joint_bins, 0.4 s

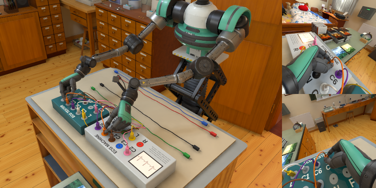R joints 50 16 -18 53 27 -36 58, 759 -225 911, 48 58 -66, 78 -62 2, 0, tips 20 35 123, 16 56 126, 7 45 63, -10 42 56, -22 41 51. L joints 62 0 -50 41 -13 -56 132, 763 86 915, 70 -30 -65, -40 -92 -1, 0, tips 17 -39 124, 17 -60 125, 7 -45 63, -10 -43 56, -22 -42 51. Torso joints 286. Camera 1235 738 1613, -60 -58 -55, -70 71 2

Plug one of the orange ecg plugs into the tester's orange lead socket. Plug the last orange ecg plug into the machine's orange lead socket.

125 130 129 138 126 122 131 0 128 128 128 128 128 128 128 128 128 128 128 128 128 128 128 125 134 129 143 130 120 124 0 128 128 128 128 128 128 128 128 128 128 128 128 128 128 128 128
